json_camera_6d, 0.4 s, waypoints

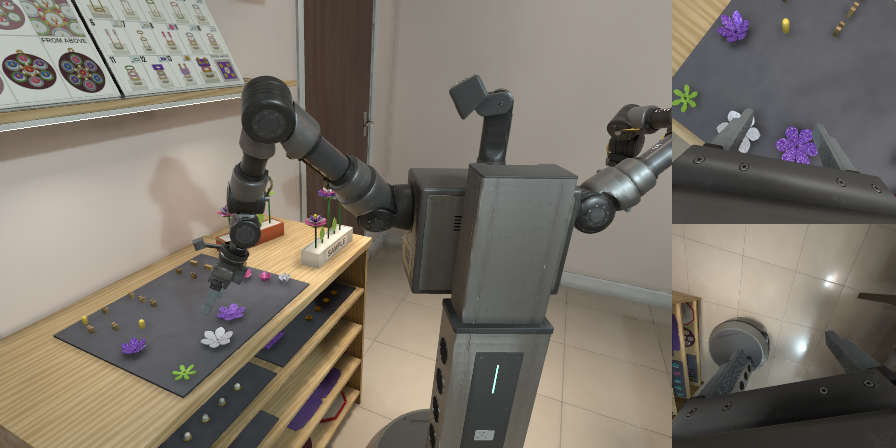R 878 -53 1381, -1 92 38, 100 1 1, 110. L -305 190 1061, -44 86 26, 4 -27 96, 82. Base. Camera 654, 1 -92 -38
{"right": {"position": [0.878, -0.053, 1.381], "rotation": [-0.005, -0.385, 0.923, 1.000, 0.009, 0.009], "gripper": 0.110}, "left": {"position": [-0.305, 0.190, 1.061], "rotation": [-0.898, -0.433, -0.082, 0.042, -0.270, 0.962], "gripper": 0.082}, "base": [0.000, 0.000, 0.000]}

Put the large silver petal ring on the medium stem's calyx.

{"right": {"position": [0.878, -0.053, 1.382], "rotation": [-0.004, -0.383, 0.924, 1.000, 0.010, 0.009], "gripper": 0.110}, "left": {"position": [-0.280, 0.227, 0.996], "rotation": [-0.879, -0.446, -0.168, 0.016, -0.381, 0.925], "gripper": 0.082}, "base": [0.000, 0.000, 0.000]}
